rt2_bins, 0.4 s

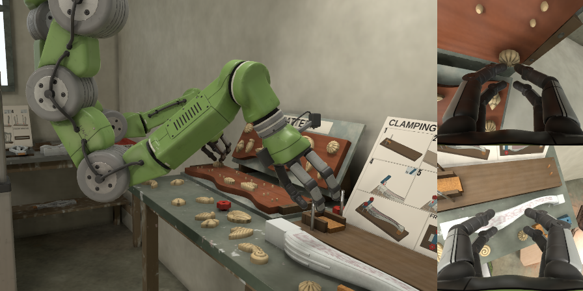R 428 -437 143, 46 -32 -83, -25 -94 22, 50, tips 18 -33 146, 18 33 147, -18 33 147, -18 -33 147. L 648 301 72, 54 23 -81, -39 92 0, 11, tips 18 14 146, 18 -13 146, -18 -13 146, -18 13 146. Base. Camera -114 -1001 371, 49 85 -17, 87 -50 2

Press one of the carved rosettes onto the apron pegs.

0 127 127 128 128 128 128 155 128 128 128 128 128 128 128 128 128 128 128 128 128 127 114 128 128 128 228 128 128 128 128 127 128 128 128 128 128 128 128 128 128 128
